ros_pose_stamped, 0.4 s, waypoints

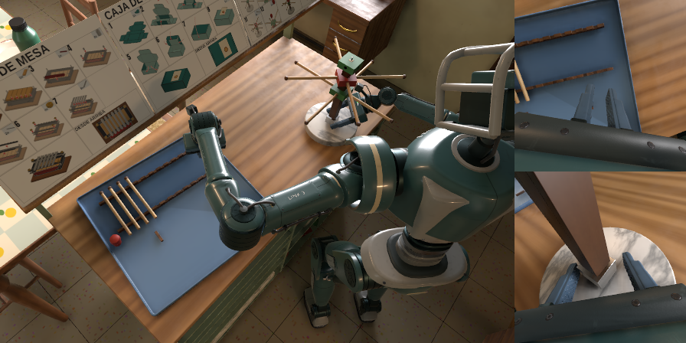R 497 119 860, 3 85 -52, 100 -4 0, 67. L 276 589 997, 28 5 -96, 14 -99 -1, 20. Base. Camera -382 544 1916, 53 -10 -84, -11 -99 4
right_pose: {position: {x: 0.4974, y: 0.1187, z: 0.8597}, orientation: {x: -0.628, y: -0.606, z: -0.352, w: 0.338}}
right_gripper: {position: 0.0665}
left_pose: {position: {x: 0.2755, y: 0.5888, z: 0.9975}, orientation: {x: -0.988, y: -0.069, z: -0.141, w: 0.013}}
left_gripper: {position: 0.0198}
base: {forward: 0.0000, left: 0.0000, turn_left: 0.000}

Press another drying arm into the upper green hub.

right_pose: {position: {x: 0.4951, y: 0.1149, z: 0.8333}, orientation: {x: -0.637, y: -0.617, z: -0.333, w: 0.321}}
left_pose: {position: {x: 0.2208, y: 0.7186, z: 0.9405}, orientation: {x: -0.967, y: -0.210, z: -0.142, w: 0.031}}
base: {forward: 0.0000, left: 0.0001, turn_left: 0.000}
